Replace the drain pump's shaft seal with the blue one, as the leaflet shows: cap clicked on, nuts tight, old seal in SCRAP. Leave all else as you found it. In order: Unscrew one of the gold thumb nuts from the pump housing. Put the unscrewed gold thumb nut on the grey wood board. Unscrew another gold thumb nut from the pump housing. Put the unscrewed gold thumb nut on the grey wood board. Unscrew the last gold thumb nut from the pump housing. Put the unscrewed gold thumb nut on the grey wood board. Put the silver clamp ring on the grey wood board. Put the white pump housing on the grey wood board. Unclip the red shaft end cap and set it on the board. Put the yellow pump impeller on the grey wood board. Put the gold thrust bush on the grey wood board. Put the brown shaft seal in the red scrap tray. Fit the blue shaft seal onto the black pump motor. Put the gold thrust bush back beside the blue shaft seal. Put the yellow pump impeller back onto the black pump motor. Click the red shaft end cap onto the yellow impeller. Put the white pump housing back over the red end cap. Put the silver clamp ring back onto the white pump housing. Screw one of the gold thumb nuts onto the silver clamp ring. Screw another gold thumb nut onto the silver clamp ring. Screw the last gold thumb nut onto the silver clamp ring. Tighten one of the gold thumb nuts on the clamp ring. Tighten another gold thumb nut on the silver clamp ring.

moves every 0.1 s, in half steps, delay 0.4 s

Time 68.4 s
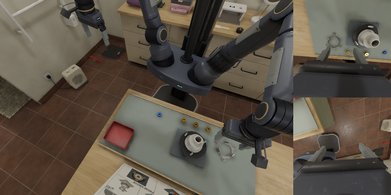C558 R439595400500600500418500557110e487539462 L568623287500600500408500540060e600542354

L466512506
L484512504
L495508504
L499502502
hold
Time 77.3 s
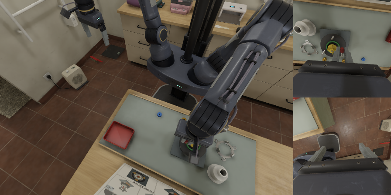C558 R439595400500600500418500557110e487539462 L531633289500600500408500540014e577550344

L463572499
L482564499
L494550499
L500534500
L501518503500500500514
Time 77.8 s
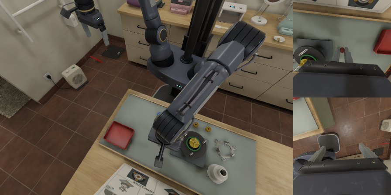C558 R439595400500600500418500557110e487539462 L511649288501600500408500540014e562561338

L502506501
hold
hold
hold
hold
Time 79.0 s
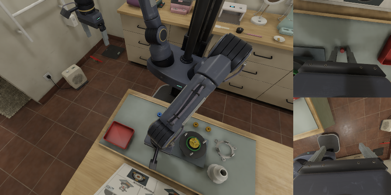C558 R439595400500600500418500557110e487539462 L510657287500600500408500540028e560564336

L565422503501546498500
L585432506500550500500
L594446506500550500500
L597458508500548500500
L592468505501544498500
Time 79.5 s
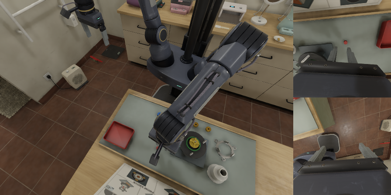C558 R439595400500600500418500557110e487539462 L519640288500600500425500566031e570555340

L580480505501536498500
L562492504500528500500
L540504503500520500500
L521510503500512500500
L508508502501506498500
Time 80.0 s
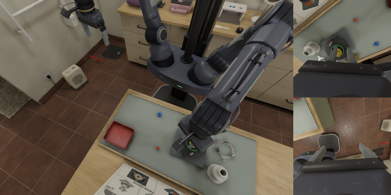C558 R439595400500600500418500557110e487539462 L541631289500600500454500589031e590547345

hold
L500500500500500500500
hold
L502502501
L501520503
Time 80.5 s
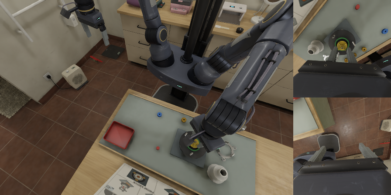C558 R439595400500600500418500557110e487539462 L546633289500600500464500593031e593546346

L501536503
L502532501
L503516499
L502506501
hold
L501500503
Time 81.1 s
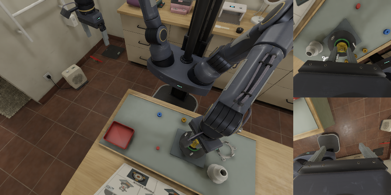C558 R439595400500600500418500557110e487539462 L546638289500600500463500593031e592547344

L501500503500500500486
L502498501
L502498501
hold
hold
hold
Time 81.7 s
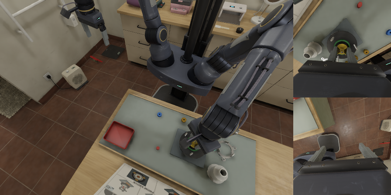C558 R439595400500600500418500557110e487539462 L546639289500600500463500593023e592548344

L502488501
L502478501
L501468503
L498464503500498500500
L483466506500490500500
L464472514500478500500
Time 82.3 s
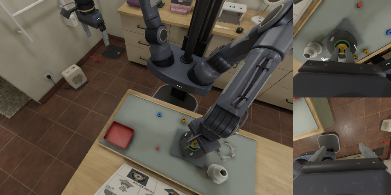C558 R439595400500600500418500557110e487539462 L546638289500600500463500593021e592547345

L438488522500468500500
L418504529500460500500
L410520531500458500500
L416534529499458502500
L428554525499456502500
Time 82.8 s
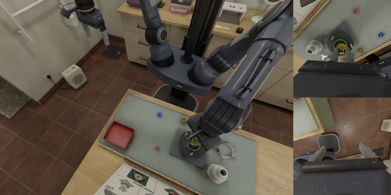C558 R439595400500600500418500557110e487539462 L541630291500600500453500589021e589546346

L444570520500456500500
L464578514500460500500
L481576509499464502500
L493564505499470502500
L498550503499478502500
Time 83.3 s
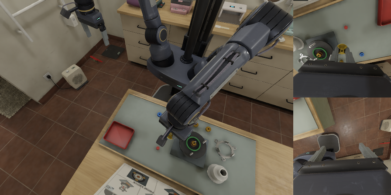C558 R439595400500600500418500557110e487539462 L520640298500600500423500564021e573551344

L502532501500488500500
L502518501500496500510
L500506500500500500509
hold
hold
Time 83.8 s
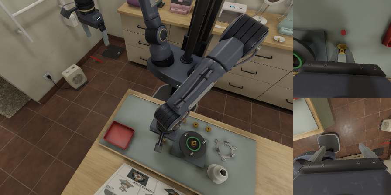C558 R439595400500600500418500557110e487539462 L515657300500600500409500540021e565556342

hold
hold
hold
hold
L502488501
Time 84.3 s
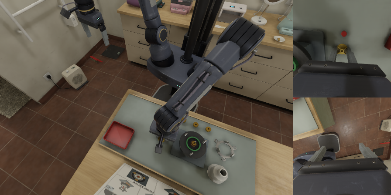C558 R439595400500600500418500557110e487539462 L515659300500600500408500540030e565556342

L503474502
L504450500
L511432497499500502497
L528418491
L548416486
L568428479
L581444476
L590460474
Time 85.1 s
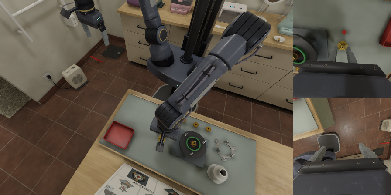C558 R439595400500600500418500557110e487539462 L516647299500600499408500540030e571551345

L587472474
L576486477
L560498482
L537508489
L516512496
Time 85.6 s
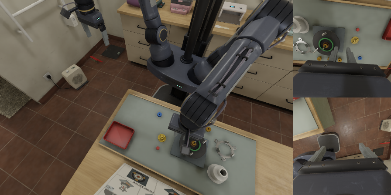C558 R439595400500600500418500557110e487539462 L536632293499600500408500540027e586545349

hold
hold
hold
L502512501
L502528501
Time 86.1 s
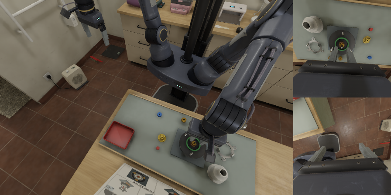C558 R439595400500600500418500557110e487539462 L546633289500600500408500540027e590545348

L502536501
L502536501
L501526503
L501514503500498500500
L502506501
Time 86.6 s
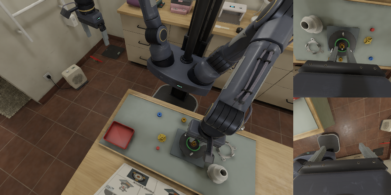C558 R439595400500600500418500557110e487539462 L546637289500600500408500540027e589546347

L502502501500500500500
hold
L502498501500500500484
hold
hold
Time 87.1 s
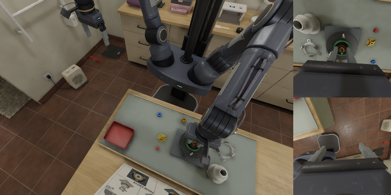C558 R439595400500600500418500557110e487539462 L546642289500600500408500539027e587547346

hold
hold
hold
hold
hold
L502486501
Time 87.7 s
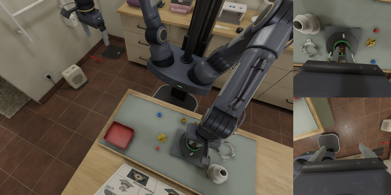C558 R439595400500600500418500557110e487539462 L546642289500600500408500539017e587547346

L502470501
L501458503
L498452503
L489452510
L478454522
L458478540
L438506554
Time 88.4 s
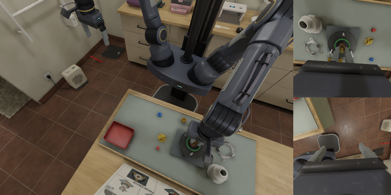C558 R439595400500600500418500557110e487539462 L546633290500600500408500539017e589545348

L430532561
L432546560
L440560555
L449570547
L461576535
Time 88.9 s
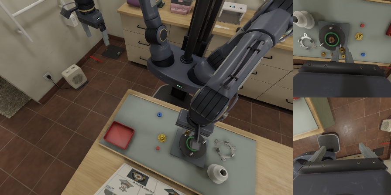C558 R439595400500600500418500557110e487539462 L534632300500600500408500539017e585544351

L474576524e453520489
L487566513
L495554509
L501534503
L502520501500500500519
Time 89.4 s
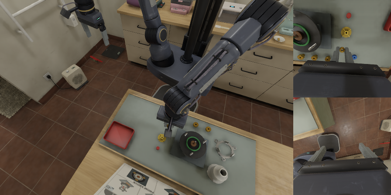C558 R439595400500600500418500557110e487539462 L521652311500600500408500539017e574548349

hold
hold
hold
hold
hold
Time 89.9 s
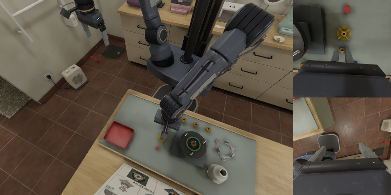C558 R439595400500600500418500557110e487539462 L520659312500600500408500539018e569551347

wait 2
L502492501
L502480501
L504456498494500503500
L507432492488500505500
L516412484484500507500
L530402473482500508491
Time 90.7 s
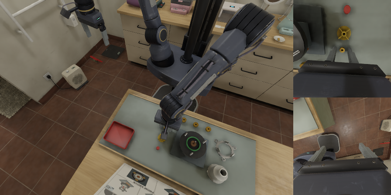C558 R439595400500600500418500557110e487539462 L520658312500600500408500539036e570550348

L549414457482500508500
L565432445482500508500
L575454435481500509500
L575474435482500508500
L567490442484500504500
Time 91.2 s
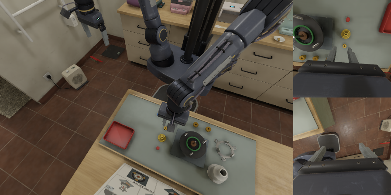C558 R439595400500600500418500557110e487539462 L526636306494599486408500539036e584542357

L555500454486500504500
L534510474491500504500
L516514489
L506510497497500501500
hold
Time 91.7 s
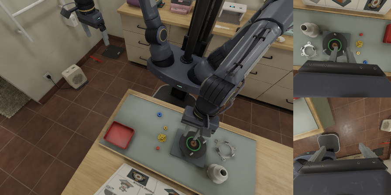C558 R439595400500600500418500557110e487539462 L544630290488595471408500540027e598540360

hold
hold
L501516503
L501532503
L502544501
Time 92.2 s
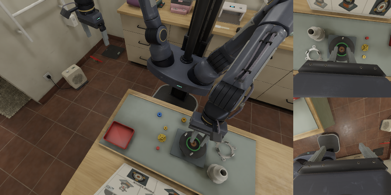C558 R439595400500600500418500557110e487539462 L546632288487594469408500540027e598540359

L502542501
L502532501
L502518501
hold
hold
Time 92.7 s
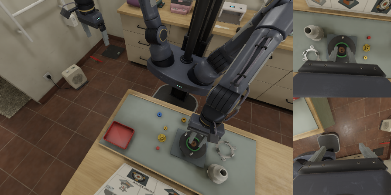C558 R439595400500600500418500557110e487539462 L546640288487594469408500540027e595541356

L501498503499500502491
hold
L500498500500500500500
hold
hold
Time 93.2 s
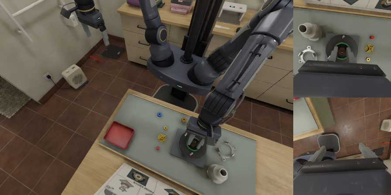C558 R439595400500600500418500557110e487539462 L546643288487594469408500540027e594541356

hold
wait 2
L502490501
L502480501
L502470501
L502464501
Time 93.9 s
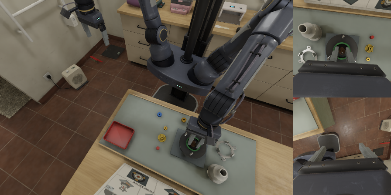C558 R439595400500600500418500557110e487539462 L546643288487594469408500540022e594541355

L502458501
L499454502
L486442504
L468436507
L440452511
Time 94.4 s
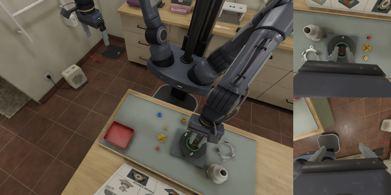C558 R439595400500600500418500557110e487539462 L546635288486594468408500540022e597540358

L414476517
L401498518
L400512520
L403520519
L403526519
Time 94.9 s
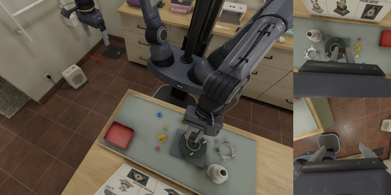C558 R439595400500600500418500557110e487539462 L534623290487594469408500540022e594540360

L403530519
L401534518
L403536519
L406536519
L407536517
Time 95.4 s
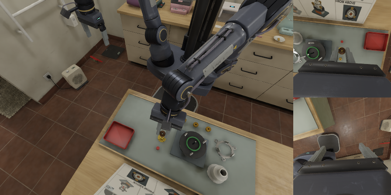C558 R439595400500600500418500557110e487539462 L507629295487594469408500539022e574544356

L407538517
L411540517
L418538517
L436536514
L453532509
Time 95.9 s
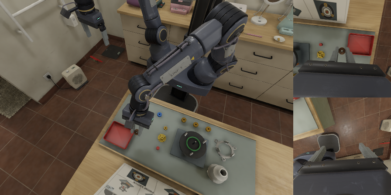C558 R439595400500600500418500557110e487539462 L481639300487594469408501539022e552555354

L474524505
L487516502
L497506501
hold
hold
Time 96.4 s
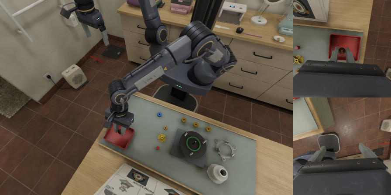C558 R439595400500600500418500557110e487539462 L464649303487594469408500539022e539567355

L503498499
hold
L503504499
L503514502
L504524500
L503528499
L503526499
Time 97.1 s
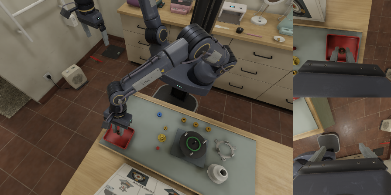C558 R439595400500600500418500557110e487539462 L464650303487594469408500540022e538568355

L502520501
L502510501500500500514
hold
hold
hold
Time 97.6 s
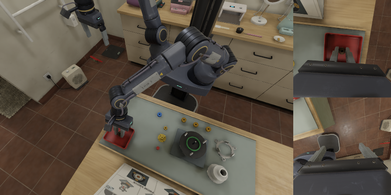C558 R439595400500600500418500557110e487539462 L464656303487594469408500540022e536570354

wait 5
L504498500
hold
L505498499
hold
hold
